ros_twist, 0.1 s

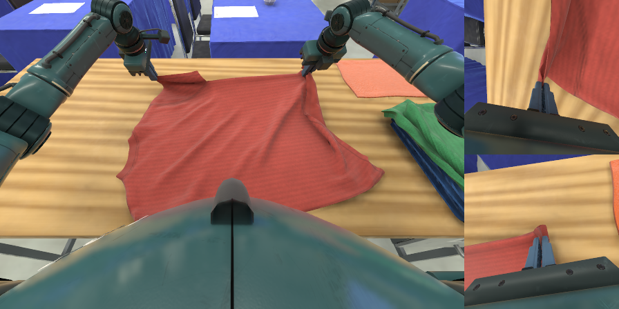R 695 -250 873, 45 7 -89, 15 -99 0, 4. L 670 259 875, 40 -1 -92, -92 0 -40, 3. Base. Head 0 54. Camera 102 0 1216, 59 0 -81, 0 -100 0

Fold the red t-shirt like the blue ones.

right_twist: {linear: {x: 0.025, y: -0.079, z: -0.009}, angular: {x: 0.17, y: -0.08, z: 0.05}}
right_gripper: {position: 0.002}
left_twist: {linear: {x: 0.073, y: 0.002, z: 0.040}, angular: {x: -0.01, y: -0.34, z: 0.04}}
left_gripper: {position: 0.002}
cmd_vel: {linear: {x: 0.000, y: 0.000}, angular: {z: 0.00}}
head: {pan: 0.00, tilt: 0.00}
